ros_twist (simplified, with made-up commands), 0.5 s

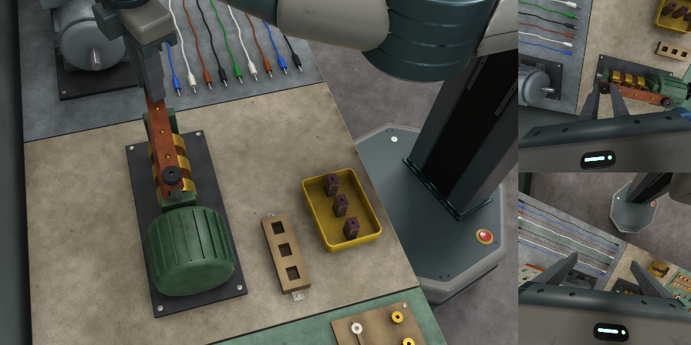R 323 -301 398, 0 0 -100, 0 100 0, 128. L 671 -135 191, 0 0 -100, -11 99 0, 25. Camera 809 379 763, -29 -45 -85, -85 52 2

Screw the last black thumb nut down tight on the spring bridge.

right_twist: {linear: {x: 0.000, y: 0.000, z: 0.000}, angular: {x: 0.00, y: 0.00, z: 0.00}}
right_gripper: {position: 0.128}
left_twist: {linear: {x: 0.000, y: -0.001, z: 0.000}, angular: {x: 0.01, y: 0.00, z: -1.13}}
left_gripper: {position: 0.000}
